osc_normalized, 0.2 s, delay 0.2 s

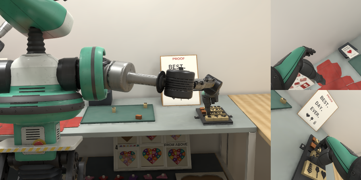R 384 -670 40, 22 -12 -97, 97 -2 23, 10, tips 15 29 124, 16 65 125, 7 44 63, -10 42 56, -22 42 51. L 587 51 401, 0 0 -100, -100 0 0, 96, tips 15 12 123, 21 -106 124, 4 -106 125, -13 -107 122, -28 -104 102. Base. Camera -1196 -367 551, 97 2 -25, 1 -100 -4

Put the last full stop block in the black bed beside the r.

[0.015, -0.002, -0.005, -0.004, 0.179, 0.001, 1.00, 0.000, 0.000, 0.000, 0.000, 0.000, 0.000, 0.000, 0.000, 0.000, 0.000, 0.000, 0.000, 0.000, 0.000, 0.000, 0.000, 0.000, 0.000, 0.000, 0.000, 0.000, -1.00, 0.000, 0.000, 0.000, 0.000, 0.000, 0.000, 0.000, 0.000, 0.000, 0.000, 0.000, 0.000, 0.000, 0.000, 0.000, 0.000, 0.000, 0.001]
